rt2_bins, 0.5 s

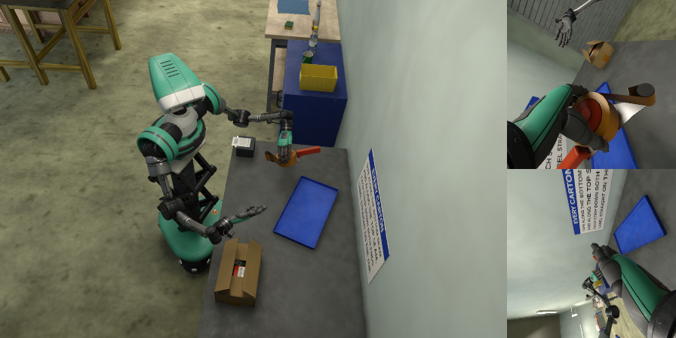R 532 -238 1202, -15 84 52, 68 47 -57, 30, tips 55 104 74, 27 143 97, 5 154 102, -18 145 97, -39 121 88. L 525 225 1024, 33 -12 -93, -11 98 -17, 96, tips 16 9 124, 21 -109 122, 4 -109 125, -13 -106 122, -28 -100 104. Base. Camera 931 -1057 2457, -27 59 -76, 89 45 3

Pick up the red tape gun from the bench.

0 128 128 128 128 128 128 177 128 128 128 128 128 128 128 128 128 128 128 128 128 128 128 104 41 142 133 93 65 21 128 128 128 128 127 129 129 128 128 128 128 128 128 128 128 128 128 128
